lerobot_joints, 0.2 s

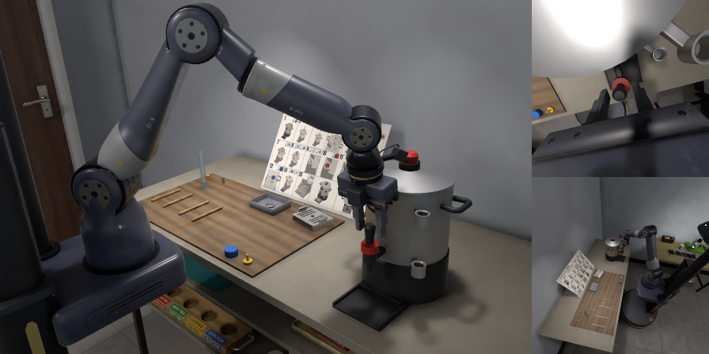R joints 52 43 74 9 57 -56, 411 -405 983, 17 0 -99, -1 -100 0, 40. Torso joints 541. Base. Camera -332 -892 1460, 64 67 -38, 71 -70 -6
{"j1.pos": 52.3, "j2.pos": 43.0, "j3.pos": 74.2, "j4.pos": 9.1, "j5.pos": 57.1, "j6.pos": -56.4, "grip.pos": 37, "t1.pos": 541.1, "forward.pos": 0.0, "left.pos": 0.0, "turn_left.pos": 0.0}

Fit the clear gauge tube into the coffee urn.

{"j1.pos": 52.4, "j2.pos": 41.0, "j3.pos": 73.1, "j4.pos": 8.9, "j5.pos": 60.2, "j6.pos": -55.9, "grip.pos": 37, "t1.pos": 541.2, "forward.pos": 0.0, "left.pos": 0.1, "turn_left.pos": 0.0}
